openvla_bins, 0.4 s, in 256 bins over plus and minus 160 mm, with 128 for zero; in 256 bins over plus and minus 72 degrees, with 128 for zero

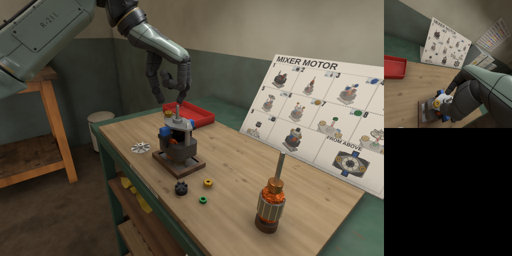R -53 -76 518, -1 90 44, 100 2 -1, 14, tips 19 33 149, 21 79 150, 8 53 90, -13 49 79. Camera 350, 2 -90 -43

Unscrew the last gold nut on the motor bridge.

123 135 137 128 130 129 31 128 128 128 128 128 128 128 128 128 128 128 128
